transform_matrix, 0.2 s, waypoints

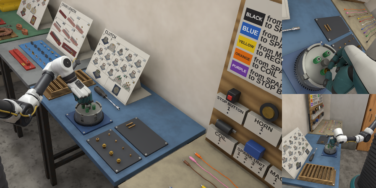R 537 -293 952, 1 7 -100, -12 -99 -7, 0, tips 17 36 106, 19 56 108, 7 44 64, -10 43 56, -22 42 51. Base. Camera -544 -845 1852, 80 20 -57, 28 -96 7
matrix: 0.993 -0.119 0.007 0.537 -0.119 -0.991 0.067 -0.293 -0.001 -0.068 -0.998 0.952; gripper: 0.000; thumb: 0.017 0.036 0.106; index: 0.019 0.056 0.108; middle: 0.007 0.044 0.064; ring: -0.010 0.043 0.056; little: -0.022 0.042 0.051
base: 0.000 0.000 0.000

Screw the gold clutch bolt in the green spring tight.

matrix: 0.993 -0.122 0.009 0.536 -0.122 -0.990 0.067 -0.293 0.000 -0.067 -0.998 0.951; gripper: 0.006; thumb: 0.017 0.031 0.107; index: 0.018 0.060 0.108; middle: 0.007 0.045 0.064; ring: -0.010 0.043 0.057; little: -0.022 0.042 0.052
